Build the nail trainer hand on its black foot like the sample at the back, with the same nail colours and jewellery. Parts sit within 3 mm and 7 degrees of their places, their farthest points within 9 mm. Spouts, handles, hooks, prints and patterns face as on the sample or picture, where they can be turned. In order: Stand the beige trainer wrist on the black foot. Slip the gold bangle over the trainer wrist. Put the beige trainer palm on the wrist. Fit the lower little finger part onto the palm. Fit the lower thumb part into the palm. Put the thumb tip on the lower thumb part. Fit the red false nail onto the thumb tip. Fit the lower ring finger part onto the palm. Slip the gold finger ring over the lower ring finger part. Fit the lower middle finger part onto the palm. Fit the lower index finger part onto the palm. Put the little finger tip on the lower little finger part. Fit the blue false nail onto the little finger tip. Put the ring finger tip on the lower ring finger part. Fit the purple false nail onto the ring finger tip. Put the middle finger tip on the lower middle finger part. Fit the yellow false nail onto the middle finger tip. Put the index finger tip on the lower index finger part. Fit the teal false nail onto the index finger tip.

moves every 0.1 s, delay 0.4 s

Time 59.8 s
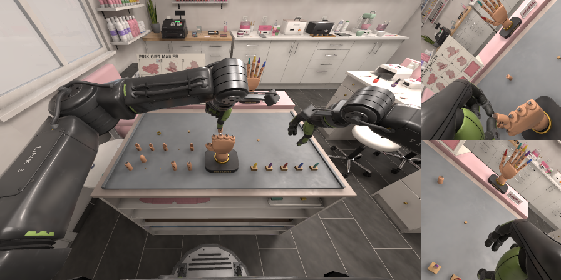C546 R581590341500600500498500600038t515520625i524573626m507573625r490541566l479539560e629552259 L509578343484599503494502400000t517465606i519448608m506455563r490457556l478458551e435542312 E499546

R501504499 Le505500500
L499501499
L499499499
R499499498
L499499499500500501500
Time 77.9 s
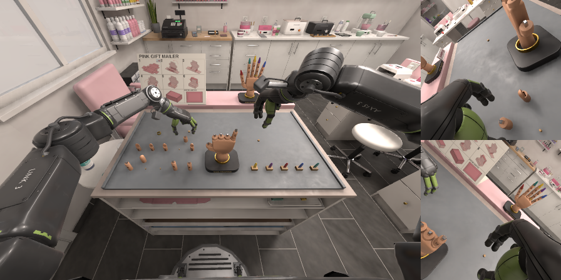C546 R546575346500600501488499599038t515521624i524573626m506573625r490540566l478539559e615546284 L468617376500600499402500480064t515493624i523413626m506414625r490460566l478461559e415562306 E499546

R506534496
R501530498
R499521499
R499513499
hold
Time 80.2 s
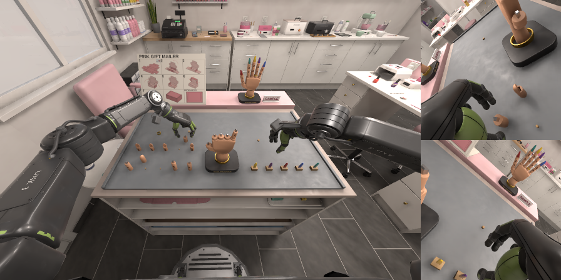C546 R562599340501600500499500600038t515521624i524573626m506573625r490540566l478539559e625555269 L468623376500600499401500484044t515483624i523423626m506424626r490460566l478461559e416565307 E499546

Lt500498499i500503499m500502499
Lt501487496i499508497m500508496r500500498l500500499
Lt502476490i498514494m499514493r500500497l501500497
Lt503468486i497517493m499517492
Lr500500497
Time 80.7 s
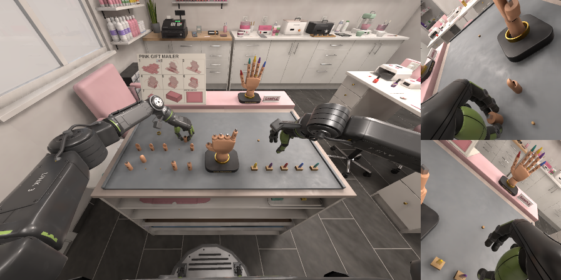C546 R562599340501600500499500600038t515521624i524573626m506573625r490540566l478539559e625555269 L468628376500600500401500485016t515470625i524439626m506439626r490460566l478461559e417568307 E499546

Li497516494r500500497l501500498
Ll500500498
Rt500496501i499504501m499496498 Lr500500497l500500498
Rt500487502i497515502m499483487 Lm498517492r500500497l500500498
Rt500476500i496525500m499471467
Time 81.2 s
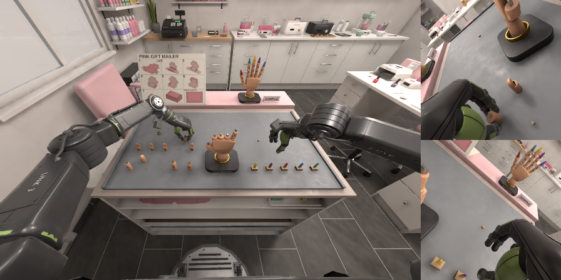C546 R562599340501600500499500600038t515521624i524573626m507573625r490540566l478539559e625555269 L468628376500600500401500485011t516468623i524442625m507441625r490460563l479461556e417568307 E499546

Rt500473498i495526497m500477458 Lr500499497l500499498
Rt500479497i494517496m501489465 Li496517493m502513493
Rm501497484
Rm501499494 Lr499499499l500499499
Rm500500497
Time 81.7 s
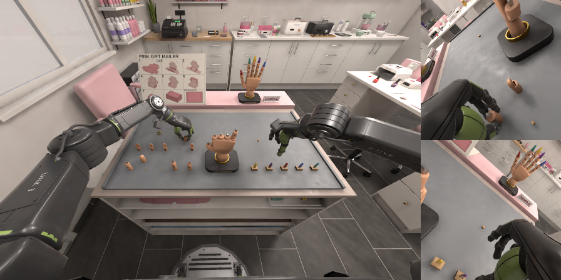C546 R562599340501600500499500600052t515504626i521593627m505549602r490540566l478539559e625555269 L468627376500600500401500485009t515467623i525442625m503444624r491460559l479461553e417568307 E499546

hold
Lt502477491i495514494m498512494r500498499l500499499
Lt501481493i496512495m498510495
R501501498500501500500t500514501i500485501 L500496499t500490497i497508497m499506497
R505505497t500516500i500482497 L500488499t500492498i498508498m501505498
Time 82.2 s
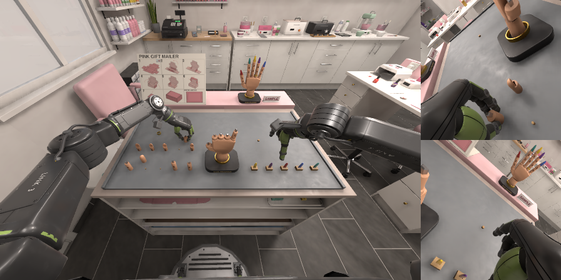C546 R562599340501600500499500600071t515488623i516605624m506543575r490540566l478539559e625555269 L468627376500600500401500485010t516467623i526441625m507442625r490459557l478459551e417568307 E499546

R511510496500502500500t500515498i500485495 L500480498500499499500t500491498i498509497
R518517494500503499500t500510493i501486483 L500474496499496499500t500488496e492485500
R523523492500504499500t500512486i500489486 L503475494498492499500
R527526491500505500500t501510486i501490490 L505481492498487499500t500486496i498509497
R526525492500505500500t501511489i501491497 L506488489497484498500t500484495i497511496m500507497
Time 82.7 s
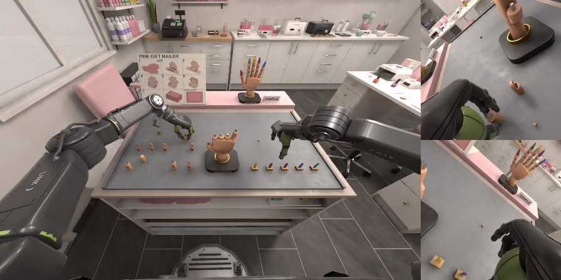C546 R564601339500600500500500600050t515501624i516589623m506544575r490540566l478539559e625556268 L468624376500600500401500485012t516468624i524441626m506442625r490457556l478458551e417567307 E499546

R522522493500504500500t501511495i502488500 L507490489497483498500t501483494m500508496
R514517495t501509498i501495500 L507491489497482498500t501482494i497512496
R507513497500501500500t501510499i500495500 L507492489497482497500t501481493i497513495
R502509498i500497500 L507491489497482497500t501480493m499509496e489485495
Rt500499500i500498499e500500501 L507491489497482498500m499509495
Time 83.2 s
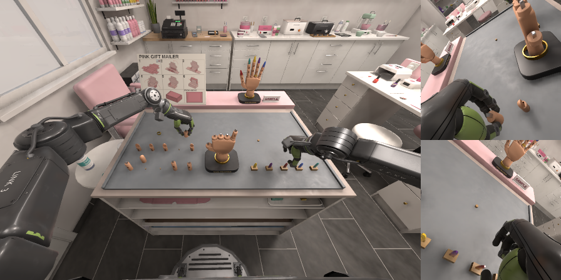C546 R577614336501600499508500600025t516518608i517572608m506544575r490540566l478539559e629558258 L471615372503600496407501464011t516468624i524441625m506442625r490457556l478458551e409560304 E499546

Rt500500499i502491497m500500498r500500498l501500499 L506490489497482498500
Rt500501500i500499500m500500499r500500501l501500500 L507490489497483497500t501481493
R499500499t500503500r500500501 L507492488497482498500m501508496
Rm500500501r500500501l500500501 L507491489497482498500
L507490489497482498500
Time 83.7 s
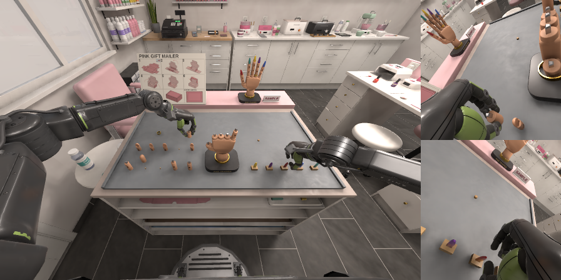C546 R580620335500600499510500600012t517528606i518565608m506543575r490540566l478539559e630559255 L475610367508599492425501434011t515468624i524441625m505443625r490457556l478458551e402553301 E499546

L507491489496482498500
L507491489496482498500t501482494
L508491488497482498500m500508496
L507491488497482498500t501483494i497512495
L507491489497482497500
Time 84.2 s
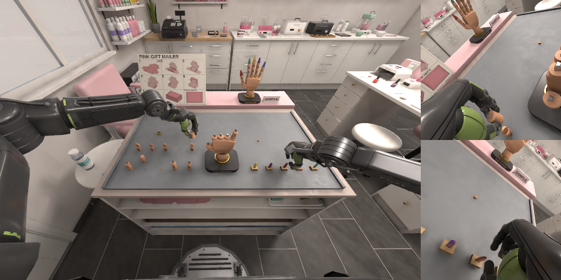C546 R580620335500600499510501600008t517530606i518564608m506543574r490540566l479539560e630558255 L479606361514599491451499413011t516468623i524441626m506442625r490457556l478458551e400544299 E499546

L507491489497482497500
L507491488497482498500
L507490488497482498500t501481494i497513495
L507491489497482498500
L507491488497482498500e514490505
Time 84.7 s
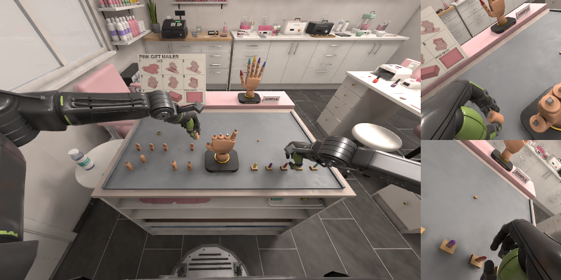C546 R580620335500600499510501600008t517530606i518564608m506543574r490540566l479539560e630558255 L484602355521597491483495402011t516468624i524441625m506442625r490457556l478458551e402539299 E499546

L507491488497483498500e514488504
L507491489497483498500
L507491488496482498500
L506492489497484498500
L505493491498487498500t501483494
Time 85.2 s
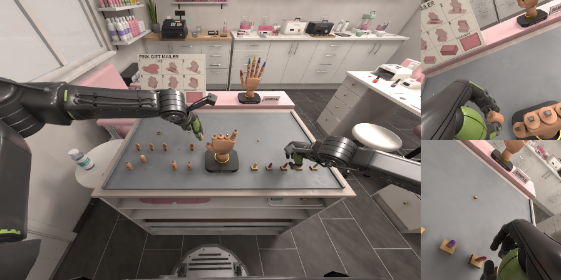C546 R580620335501600499510501600008t517530606i518564608m506543574r490540566l479539560e630558255 L488597350527596495517490402011t515468624i524441625m506442625r490457556l478458551e407534301 E499546

L504496493498489499500
L503501495
L503504497499498500500
hold
hold
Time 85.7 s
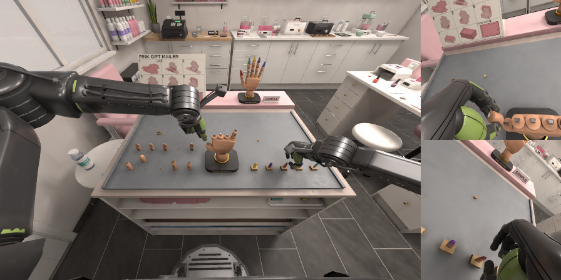C546 R580620335500600499510501600008t517530606i518564608m506543574r490540566l479539560e630558255 L492593345531595499545484412011t515468624i524441625m506442625r490457556l478458551e414530303 E499546

hold
L499502499502501502500
L501506499504502503500
L502508499503501503500
L502507499
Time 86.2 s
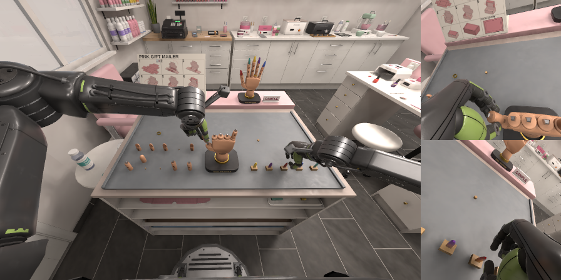C546 R580620335501600499510501600008t517530606i518564608m506543574r490540566l479539560e630558255 L493594344531595499548483414011t515468624i524441625m506442625r490457556l478458551e417530305 E499546

L501507499e504501502
L501507499
L502508498500500499500t501482494
L503510498
L504510499t501481493
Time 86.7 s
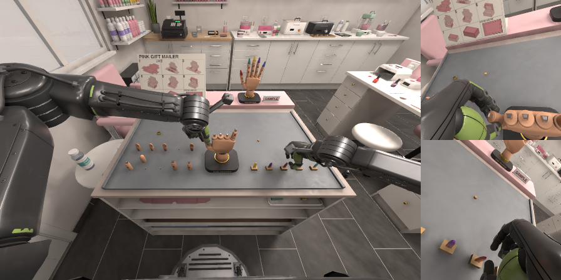C546 R580620335500600499510501600008t517530606i518564608m506543574r490540566l479539560e630558255 L494598344527596502548488413011t515468624i524441625m506442625r490457556l478458551e419531306 E499546

L504509499
L503509498499500500500t502479492i497514494m500509496
L503508497t503475490i497513495m499512494
L501503497t504473488i497515494m499513493
L500499497t504471488m499514493
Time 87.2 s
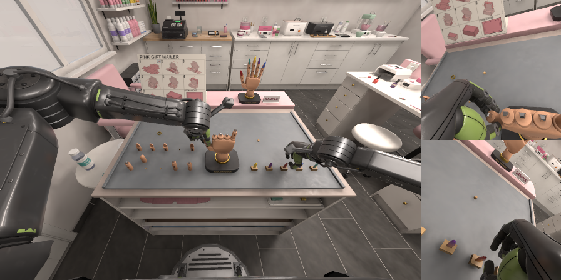C546 R580620335501600500510500600008t517530606i518564608m506543574r490540566l479539560e630558256 L495600345528596503548489413011t515468623i524441625m506442625r490457556l478458551e421533307 E499546

L499499498t504472488i496516493
Lt503473489i496516494
Lt503475490i496515494m500513494
hold
Lt502482494i498511496m500509496
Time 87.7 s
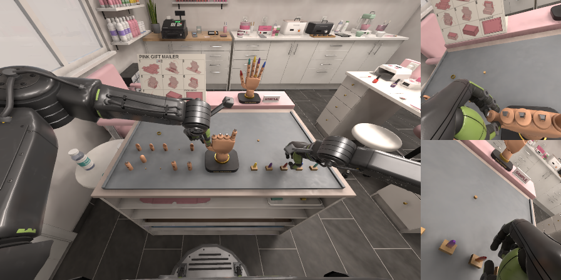C546 R580620335500600499510501600008t517530606i518564608m506543574r490540566l479539560e630558255 L495600344528596502548488413010t515467623i525441625m505442624r490457556l478458551e420533307 E499546

L499499499t501494499i500504499m500503499
Lt500501500i500499500m500499500
L499498499t500503500i499497500m500497500
Lt500504500i500495500m500495500
L499497499t500517500i500484499m500481500r500502504l500502504
L498496499t500523501i499472499m500472500r500501504l500501503
L496490499i499479500m500478500r500502507l501502506
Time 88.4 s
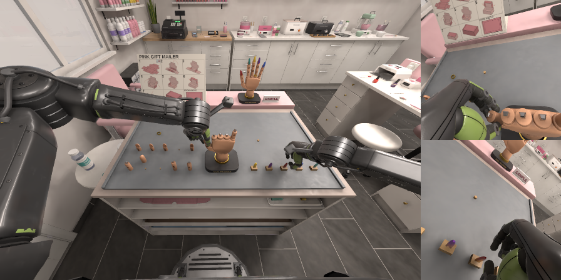C546 R580620335501600499510500600008t517530606i518564608m506543574r490540566l479539560e630558255 L495600344528596502548488413012t515468624i525440626m505441625r490457556l478458551e420532306 E499546

L493483499t500510500m501490500l500500503
L488477499501502500500i500499500r500500504l500500503e488487491
L484475500501505500500r500500502l500500502
L482485499501510501500r500500502
L482497499502515501500
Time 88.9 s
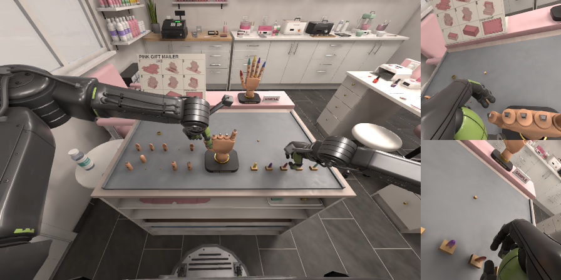C546 R580620335500600499510501600008t517530606i518564608m506543574r490540566l479539560e630558255 L494598344528596502548488413060t515490625i524414625m505415625r490459560l478460554e419532306 E499546

L481505500503518501500r500500502l501500501
L481507500503518501500
L481507499502518501500
L481506499502518501500l500501501e475508485
L482506499503518501500e478507485
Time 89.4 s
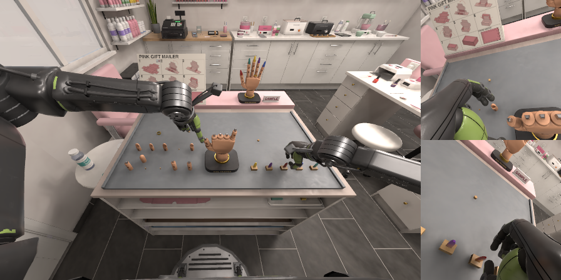C546 R580619335500600500510500600008t517530606i518564608m506543574r490540566l479539560e630558255 L487590344527596500535490407064t515493624i524413625m506414625r490459565l478460558e409528300 E499546

L481506499503518501500
L481506499503518501500
L481506500503517501500
L481506500503517501500
L482506499502518501500
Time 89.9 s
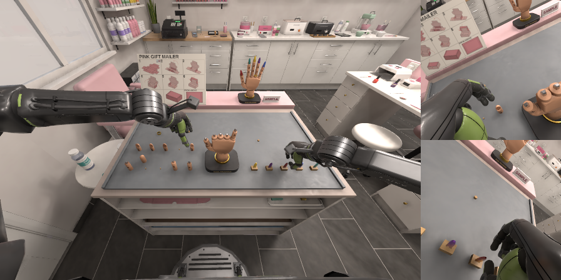C546 R580620335500600499510500600008t517530606i518564608m506543574r490540566l479539560e630558255 L477594344524597495501495400064t515493624i524413625m506414625r490459566l479461559e394534292 E499546

L482506499502518502500
L482505499503518502500
L482506499503518501500
L481506499503519501500
L481506499503518501500
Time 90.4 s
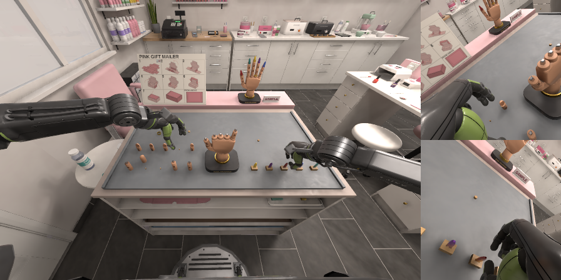C546 R580620335501600499510501600008t517530606i518564608m506543574r490540566l479539560e630558255 L467598344520598492467499406064t515493624i524413625m506414625r490459566l479461560e384539284 E499546

L482506499503518501500
L482506499503519502500
L482506499503519502500e498507498
L482506499503518502500
L482506499503518501500
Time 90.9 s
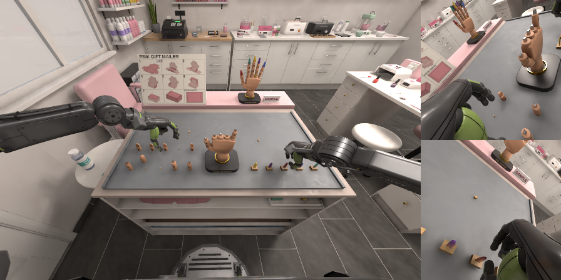C546 R580620335501600499510501600008t517530606i518564608m506543574r490540566l479539560e630558255 L457601344516598491437503422064t515493624i524413625m506414625r490459566l479461560e379545278 E499546

L482507498503518501500
L482506498503519502500
L482506499503519502500
L483506499502518501500
L483506499502518501500
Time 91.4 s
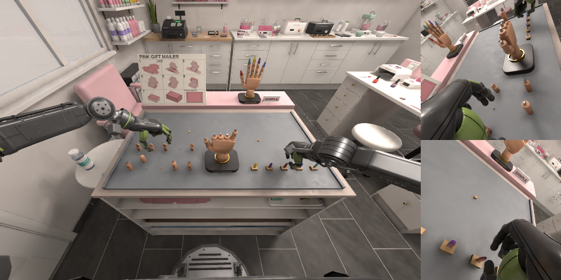C546 R580620335501600499510500600008t517530606i518564608m506543574r490540566l479539560e630558255 L447605344510599491414505449064t515493624i524413625m506414625r490459566l479461560e377550277 E499546

L483506499503518502500
L482506499503518502500e505501507
L482506499503518502500e506501508
L482506499503518501500e506503508
L483506498502517501500e506504507
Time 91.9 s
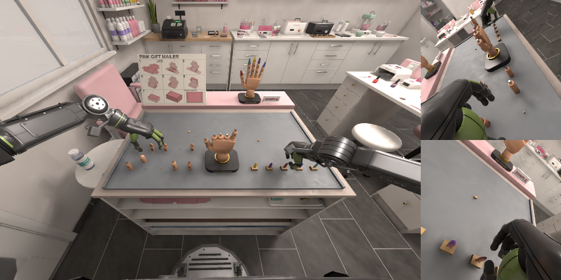C546 R580620335501600499510501600008t517530606i518564608m506543574r490540566l479539560e630558255 L437609344506600493402505482064t515493624i524413625m506414625r490459566l479461560e379554279 E499546

L485505498502515502500e506503508
L488505499502512502500e505501506
L493507499501507501500
L497508499501503500500
hold
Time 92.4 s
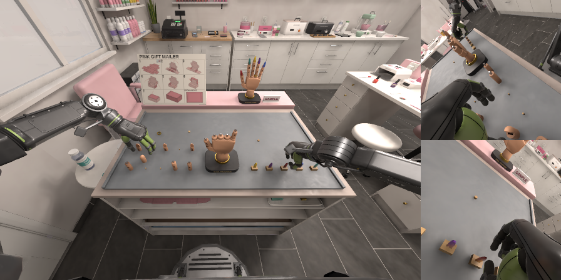C546 R580620335501600499510500600008t517530606i518564608m506543574r490540566l479539560e630558255 L427613344503600497401503516064t515493624i524413625m506414625r490459566l479461560e382556282 E499546

L500501499
hold
hold
hold
L500506500500501501500t500493500i500506500m500506500
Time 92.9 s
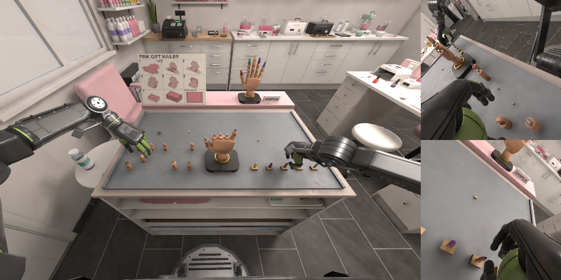C546 R580620335501600499510501600008t517530606i518564608m506543574r490540566l479539560e630558255 L424617344501600500404501528064t515493624i524413625m506414625r490459566l479461560e383557284 E499546

L500513501499502501500t500487500i500512500m500512500
L500518500t500487500i500512500m500512500
L500520500500501500500t500489500i500512500m500512500
L499516499t500491500i500512500m500512500
L500511499t500491500i500512500m500512500
L500505499t500491500i500511500m500511500
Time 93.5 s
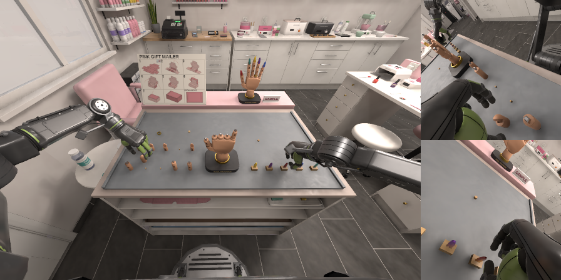C546 R580620335501600499510500600008t517530606i518564608m506543574r490540566l479539560e630558255 L424621345500600499405501530048t515484624i524422625m506422625r490459566l479461560e384558285 E499546

Lt500491500i500505500m500506500
Lt500497500i500504500m500503500
Lt500496498i499503499m500504498r500500499
Lt502484494i498510496m499510495r500500497l500500498
Lt503472488i497514494m499514492l501500497
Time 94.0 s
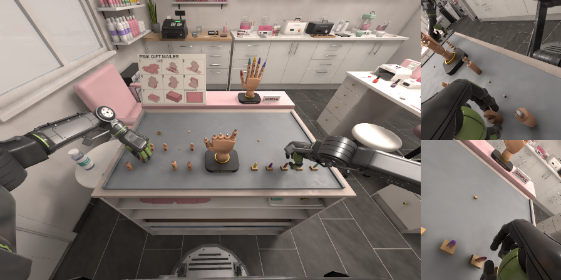C546 R580620335501600499510500600008t517530606i518564608m506543574r490540566l479539560e630558255 L424628345500600499405501530016t515470624i524439626m506439626r490459566l479461560e385562286 E499546

Lt503470487i498515494m499514493r500500497
Lt503469486m499514493r500500497l501499497
L500497499i497516494m499515493r500500497
L500491499t503470487r500500497l500500498
L501483499t503473489i496516494r500500497l500500498e499490501
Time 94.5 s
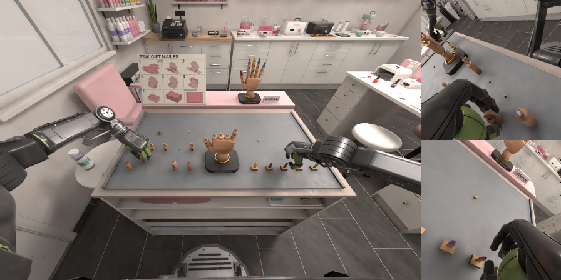C546 R581620335501600499510501600008t517530606i518564608m506543574r490540566l479539560e630558255 L424628345500600499405501530011t515468623i523441625m506442624r490459564l479461557e385562286 E499546

L503476499500497500500t503476490i497515494m499514493l500500498
L507473499499494500500t503478492i497513495m500512495r500499497l500499498
L512478499498489499500t502481493i497511495m500510495l500499498
L516486500497485498500t502483494i498510496m500509496
L518489500497483498500t501484495m499508496r499499499l500499499
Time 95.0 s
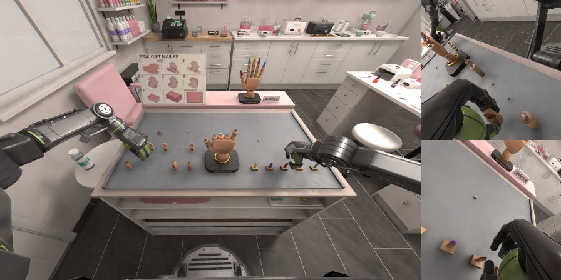C546 R580620335501600499510501600008t517530606i518564608m506543574r490540566l479539560e630558255 L424623345500600499405500530010t515467623i524441625m506442625r490460559l479460554e385559286 E499546

L518490500497482499500r499499499l500499499
L518490499497482499500t502481493i498511496m500509495
L518490499497482498500t502480493m500510496r500499499e496493496
L518491499497482498500t502478491i497512495m500510495
L518490499497483499500t502476491i497513495m500511495
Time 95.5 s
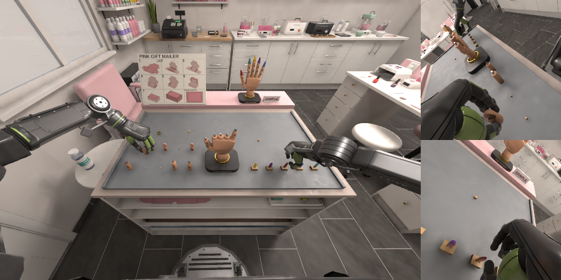C546 R581619335501600499510501600008t517530606i518564608m506543574r490540566l479539560e630558255 L432613345503600494400503505011t515468624i524441625m505442625r490458557l478459552e382556283 E499546

L518491499497483499500
L518490500498482498500
L517490500498482498500
L518490499497483498500t502478492
L518490499497483499500e502488502
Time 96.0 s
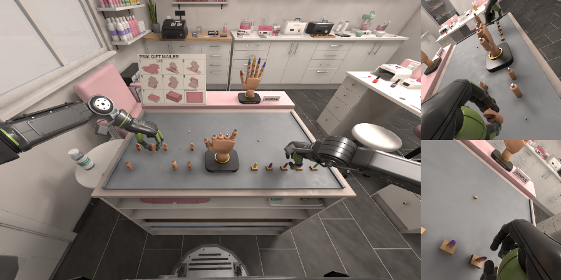C546 R580620335501600499510501600009t517530606i518564608m506543574r490540566l479539560e630558255 L442609345507599490404504471011t515467623i524441625m506442625r490457556l478458551e380553280 E499546

L518490499497482499500t502479492i497512495m500510495e502485501
L518490499497482499500t502480493i497511496
L518491498497482498500
L518490499497482498500
L518490499497482499500
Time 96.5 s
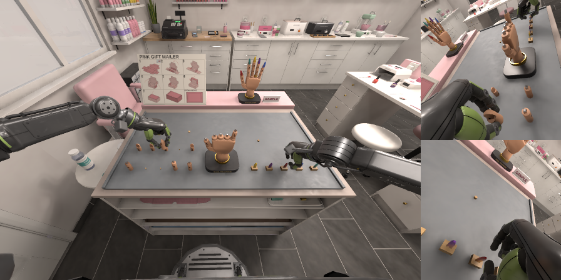C546 R580620335501600499510500600009t517530606i518564608m506543574r490540566l479539560e630558255 L453604345513598488420503440011t515468624i524441625m506442625r490457556l478458551e379549279 E499546

L518490499497482499500
L518490499497482498500e511483509
L518490499496482498500
L519490499497482498500
L518491499497482499500
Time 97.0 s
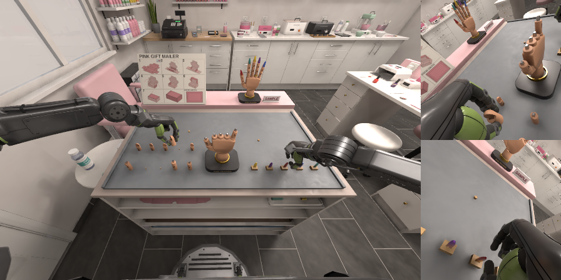C546 R580619335501600499510500600009t517530606i518564608m506543574r490540566l479539560e630558255 L463599345519597488445500417011t515468624i523441625m507442625r490457556l478458551e382540281 E499546

L518490499497482499500
L517490499497482498500e519486512
L517490498497482498500
L518490498497482499500
L518490499497482499500
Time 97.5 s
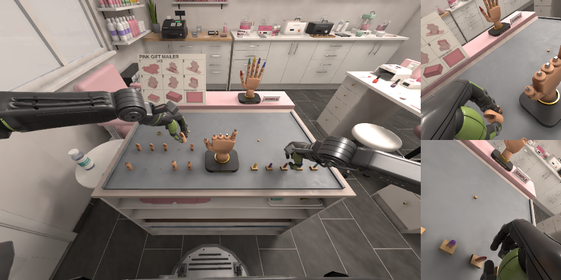C546 R580620335501600499510501600009t517530606i518564608m506543574r490540566l479539560e630558255 L473595345525596490476496403011t515468624i523441625m507442625r490457556l478458551e389533287 E499546

L517491499497482498500
L516491498497483498500
L515491498497485499500t500480493m499509496
L512493499498488499500
L508499499499493499500
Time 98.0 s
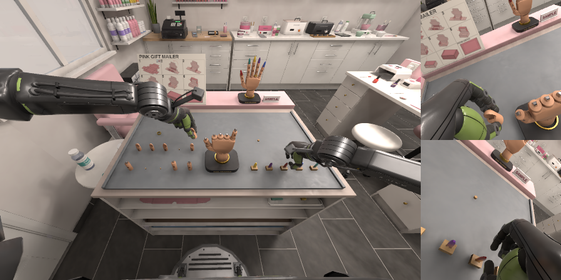C546 R580620335501600499510501600009t517530606i518564608m506543574r490540566l479539560e630558255 L483589345530595494510491401011t515468624i523441625m507442625r490457556l478458551e400526294 E499546

L504504499499497500500
L501504499500499500500e505498502
hold
hold
hold
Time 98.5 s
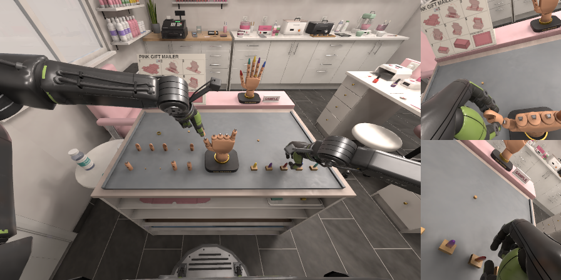C546 R580620335500600499510501600009t517530606i518564608m506543574r490540566l479539560e630558255 L490587345532595497531487406011t514468624i523441625m506442625r490457556l478458551e410522298 E499546

R499506499501500499500t500505500i500495500 L500502498503500499500
R499512499 L501505497505500499500
R498513499i501495500 L501507497
R499510499i501495500 L502506498
R499505499t500501500i501495500 L502507498
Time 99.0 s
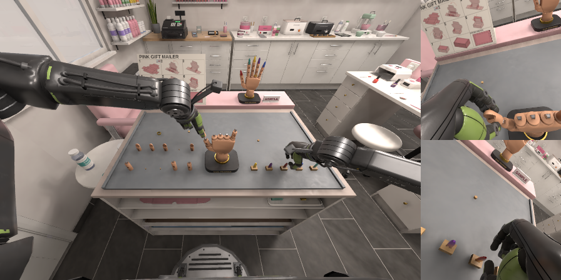C546 R580620335501600500510500600008t517530606i518564608m506543574r490540566l479539560e630558255 L491588345532595498532487406011t514468624i523441625m506442625r490457556l478458551e411522299 E499546

R499501499t500497500i500495500 L502508498
Rt500496500i500495499 L502508498501500500500
Rt501503498i501496497m500500499r500500499l500500499 L503509497t502479492i498512495m500510495
Rt500504500i500497499m500500501r499500500l500499500 L504509497500500501500
Ri500500501r499500500 L504509498
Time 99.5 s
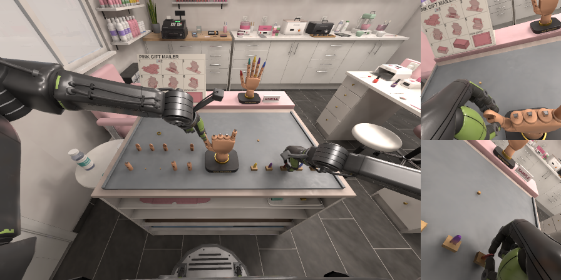C546 R580626335501600500510500600000t517535606i519556608m506543574r490540566l479539560e629560256 L492592345533594502532491406011t514468624i523441625m506442625r490457556l478458551e412524300 E499546

Rt500499500i500500501m500500501 Lt503475491i498514495m500512495
Rt501506496i502493495m500500498r500501498l500501498 Lt505471488i498515494m499515493
Rt502513492i503487490m500500497r501500497l501500497 L501503497t505470487
Rt502517490i503484488m500500497l501501497 L500499497
Rm500500497r500500497l501501497 L500498498t504472488
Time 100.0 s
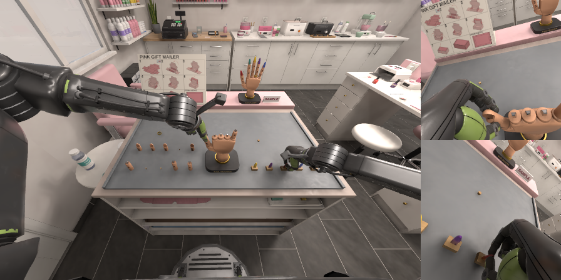C546 R580626335501600500510500600000t517536606i519553608m506543575r489540566l479539560e630560257 L493594345532595504532493406011t514468623i523442625m506442624r490457556l478458551e415525302 E499546

Rt502517490i503483488m500500497r500500497 Lm501514493
Rm500500497r500500497l500500498 Lt504474490i497514495m501513494
Rm500500497r500500497l500500498 Lt503476490i497513495m500512494
Rm500500497l500500498 Lt502477491i497512495m499512494
Rt503516490m500500497r500501497l500501498 Lt501485495i498509497m500508496
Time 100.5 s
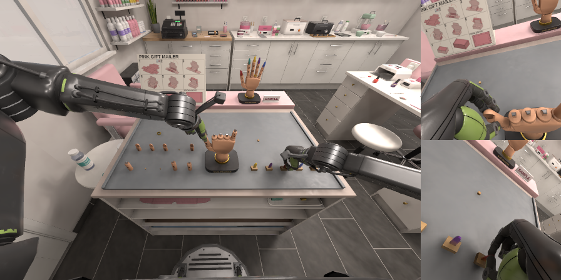C546 R580626335501600500510500600000t517538605i519552607m506543571r490540562l479540556e629560256 L493594344532595503532492406010t514467623i524442625m505442625r490457556l478458551e414524301 E499546

Lt501496499i500503499m501502499
Rm500500497l500501498 L499499498t501501500i500499500m501499500
Rm500501498r499501499 L499498498t500503500i500496500m500497500
R500498498 L499498499t500505500i500494500m500494500
R500491498 L499498499t500510500i500489500m500488500r500502503l500501501
